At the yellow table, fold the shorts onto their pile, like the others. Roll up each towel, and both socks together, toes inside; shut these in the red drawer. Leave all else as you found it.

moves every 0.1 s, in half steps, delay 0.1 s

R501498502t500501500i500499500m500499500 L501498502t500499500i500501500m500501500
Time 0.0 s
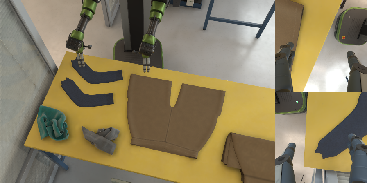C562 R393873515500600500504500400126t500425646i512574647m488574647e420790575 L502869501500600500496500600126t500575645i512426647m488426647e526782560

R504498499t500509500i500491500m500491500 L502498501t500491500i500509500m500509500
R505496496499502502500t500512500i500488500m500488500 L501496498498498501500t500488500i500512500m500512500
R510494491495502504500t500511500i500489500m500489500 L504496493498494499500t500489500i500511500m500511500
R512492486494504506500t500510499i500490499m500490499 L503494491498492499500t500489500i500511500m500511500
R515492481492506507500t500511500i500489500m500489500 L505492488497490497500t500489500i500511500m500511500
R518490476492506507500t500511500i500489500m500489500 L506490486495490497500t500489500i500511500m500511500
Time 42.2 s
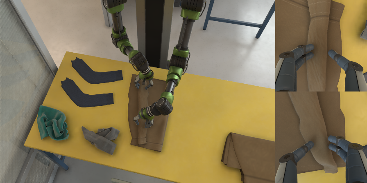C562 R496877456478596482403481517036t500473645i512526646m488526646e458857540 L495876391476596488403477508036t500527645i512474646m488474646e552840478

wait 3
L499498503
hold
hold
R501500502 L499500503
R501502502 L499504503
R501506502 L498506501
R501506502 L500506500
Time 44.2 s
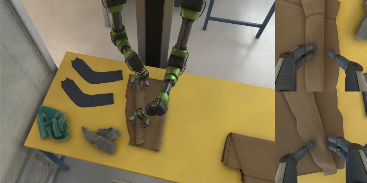C562 R488878456478596482403481517036t500473645i512526646m488526646e457857544 L488877391476596488403477508036t500527645i512474646m488474646e548838477

R472500502 L474498505
R472500502 L473500504
R473500504 L473500504m500501500
R471500504 L475500503m500501501
R478502504 L479498503
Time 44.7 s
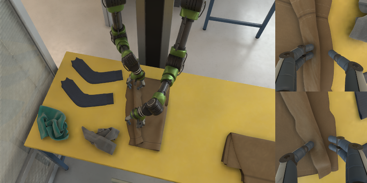C562 R482878456478596482403481517035t500473645i512526646m488526646e457857545 L483877392476596488403477508036t500527645i512474646m488474646e546838476

R486502502 L487498501
Lm500501500
R498500501
hold
hold
R490498502 L490498502m500500499
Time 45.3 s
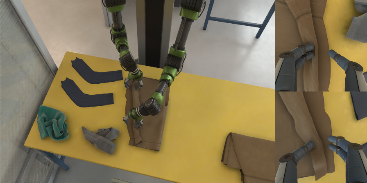C562 R479878456478596482403481517035t500473645i512526646m488526646e457857546 L480877392476596488403477508036t500527645i512474646m488475647e545837476

R481498502 L479498503
R473498504 L473498504
R470500503 L471498504
R470500503t500499500 L470498503
R470500503 L469496503
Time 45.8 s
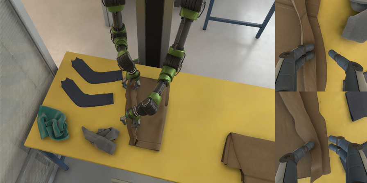C562 R475878456478596482403481517036t500473645i512526646m488526646e457857547 L476877392476596488403477508036t500527645i512474647m488475646e543836475

R469498503 L470498503
R469498503t500501500 L470498503
R471500504 L470498503
R471500504 L470498503
R470500503 L471498504
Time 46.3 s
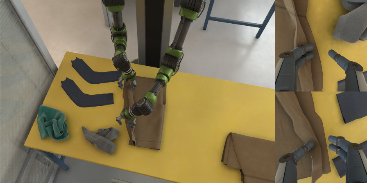C562 R469878457478596482403481517037t500472646i512526646m488526646e458857548 L469877392476596488403477508036t500527645i512474647m488475646e540834474

R470500503 L471498504
R470500503 L471498504
R471500504t500502500 L471498504
R479498503 L481498502
hold
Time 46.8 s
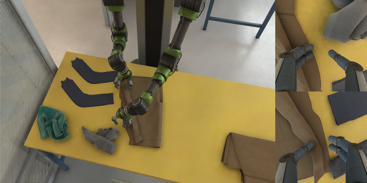C562 R462878457478596482403481517036t500473646i512526646m488526646e458857549 L463877392476596488403477508036t500527645i512474647m488475646e536831473

hold
hold
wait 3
L503496503
L508494503
Rt500500499 L512490503501498497500
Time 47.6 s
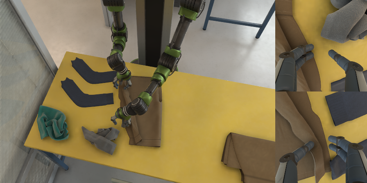C562 R461878457478596482403481517035t500474646i512526646m488526646e459857549 L462877392476596488403477508036t500527645i512474647m488475646e536831473

R501500502t500500499 L517488503
Rt500499500 L521484503500500496500
Rt500500501 L525484506500500496500
L530482508500500496500
L533480509501498493500
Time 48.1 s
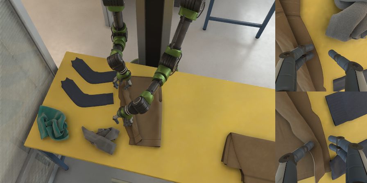C562 R461878457478596482403481517036t500473646i512526646m488526646e459857549 L466875393478597488402479508036t500527645i512474647m488475646e537832473

L537478514501498493500
L539480517503500492500
L540482521503500492500
L541484523503500492500
L540488525503500492500
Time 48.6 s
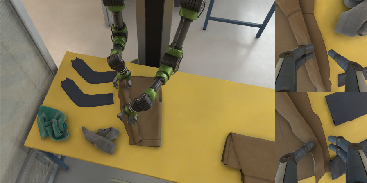C562 R461878457478596482403481517036t500473646i512526646m488526646e459857549 L475871396484598489401485507036t500527645i512474647m488475646e540835476

Rt500501499 L541492527
L541494532503498492500
L543498540503498492500
L544498548505500491500
L547500555505500491500
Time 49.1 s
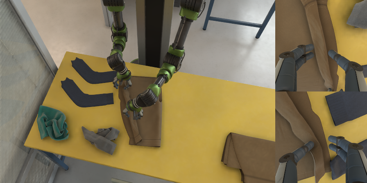C562 R461878457478596482403481517035t500473645i512526646m488526646e459857549 L482870402489599491401489506036t500527645i512474647m488475646e543839480

L548502562506500493500
L549502568506500493500
Rt500500501 L550502571507500492500
L549502574507500490500
L547504573507500492500
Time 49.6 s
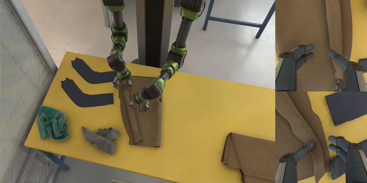C562 R461878457478596482403481517036t500473645i512526646m488526646e459857549 L492870416494600495400494506036t500527645i512474647m488475646e548846489

L546506571506500493500
L542506567506500493500
L539506561506500493500
L533504553
Rt500500499 L530506546
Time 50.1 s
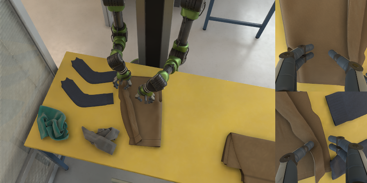C562 R461878457478596482403481517036t500473646i512526646m488526646e459857549 L502872431499600499400499505036t500527645i512474647m488475646e554852501

L524506537
L521508532
L519512527
L517514523
L514516520
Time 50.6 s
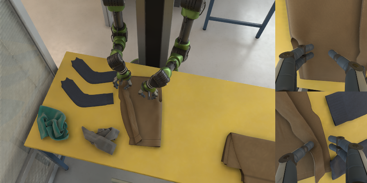C562 R461878457478596482403481517036t500473645i512526646m488526646e459857549 L506873437499600500400499505036t500527645i512474647m488475646e557854507

L512518517
L509518514
L507516510
Rt500500501 L506514508
L503512505
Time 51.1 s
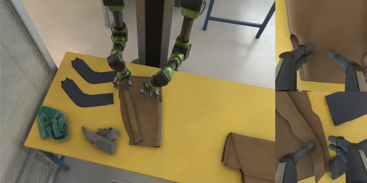C562 R461878457478596482403481517036t500473645i512526646m488526646e459857549 L508877440499600500400499505036t500527645i512474647m488475646e560855511

L502510504
hold
L501504502
hold
hold
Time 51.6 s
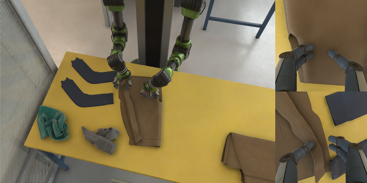C562 R461878457478596482403481517036t500473646i512526646m488526646e459857549 L508879440499600500400499505036t500527645i512474647m488475646e560855512

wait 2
L501502502
L501504502
Rt500500499 L501508502
L501508502
L501508502
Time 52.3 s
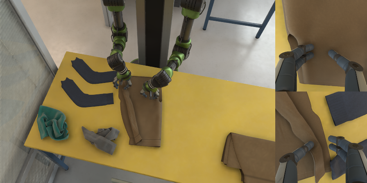C562 R462878457478596482403481517036t500473645i512526646m488526646e459857549 L508880440499600500400499505036t500527645i512474646m488475646e560855512

L501506502
hold
Lm500499501
L507504501
Rt500500501 L515504500
L522504499
L524504500t500500501i500499501m500497501
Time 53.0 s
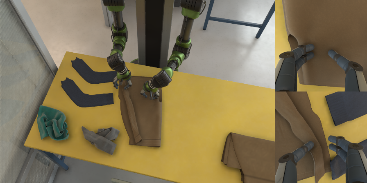C562 R461878457478596482403481517036t500472645i512526646m488526646e459857548 L509880440499600500400499505034t500527645i512476646m488477646e561855513

Rt500501500 L526502499m500496501
Rt500502500 L526504499i500497501m500495501
L526504499m500494502
L526504499m500494502
L526504499t500498499i500496501
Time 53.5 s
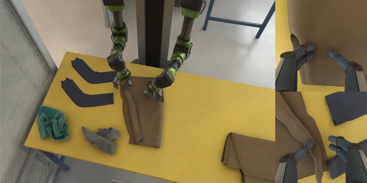C562 R461878457478596482403481517036t500473646i512526646m488526646e459857548 L513880440499600499400499505035t500528646i512476646m488476646e562855514

L525504497i500495501m500494501
L525504497m500494501
L526504499m500494501
Rt500500499 L526504499i500496501
L526504499
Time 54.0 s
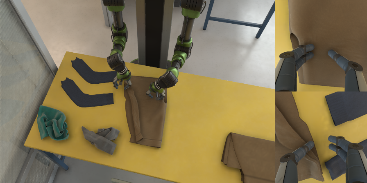C562 R461878457478596482403481517035t500474646i512526646m488526646e459857548 L518880439499600499400499505035t500526645i512475646m488474647e563856514

Rt500499500 L526504499
L526504499
L524504500t500501500i500496501
L524504500i500496502m500497501
L524502500
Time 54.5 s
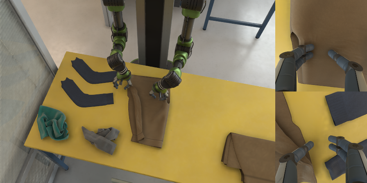C562 R461878457478596482403481517036t500473646i512526646m488526646e459857548 L523880439500600499400500506036t500526645i512475646m488473647e564856515

L526504499
L525504497i500495501
L525504497m500498501
L526504499
L524504500
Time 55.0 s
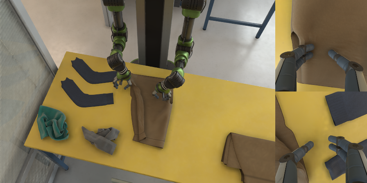C562 R461878457478596482403481517036t500473646i512526646m488526646e459857548 L527880438499600499400499505036t500527645i512475647m488473647e565856515

L518504501m500498501
Lt500501501m500499501
hold
hold
Lm500498500
Li500494500
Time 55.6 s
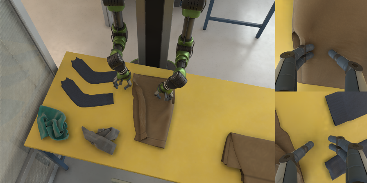C562 R461878457478596482403481517036t500473646i512526646m488526646e459857548 L530880438500600499400500506036t500527646i512475647m488474647e565856516

hold
hold
R502496499
R503494497502500499500 Lt500500499m500499501
R506490493 Li500497501
R509486491504498498500 Li500498501
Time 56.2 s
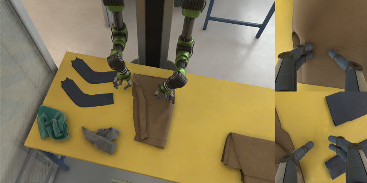C562 R462877456478596483403481517036t500473646i512526646m488526646e458857547 L530880438499600499400500505037t500527645i512472646m488474647e565856516

R514482487
R517480484504498498500 Lt500496499i500501500m500503499
R519480478 Lt500492498i500505499m500506498
R522480472504498500500 Lt500488497i500508498m500509498
R525482469506498499500 Lt500491498
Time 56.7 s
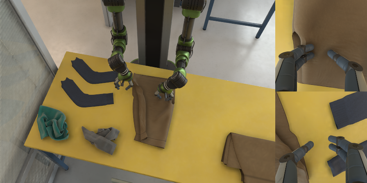C562 R465874452479597485403481516036t500473646i512526646m488526646e458857540 L530880438500600500400500505026t500521644i512477645m488479645e565856516

R527484468 Lt500496500i500504500
R530488464504498498500 Lt500500501i500501501
R533492461504498498500 Lt500502501m500500501
R540496453504496500500 Lt500502501
R544496447504496500500 Li500499501
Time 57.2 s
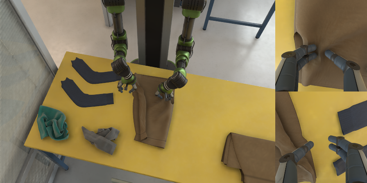C562 R472872444479597488403481513036t500473646i512526646m488526646e459856528 L530880438500600499400500505021t500519644i512480645m488482645e565856516

R550498442505496502500
R553496438505496502500 Lt500501501m500499501
R554496436505496502500
R553496434504494500500 Lt500501501
R550498435503494501500
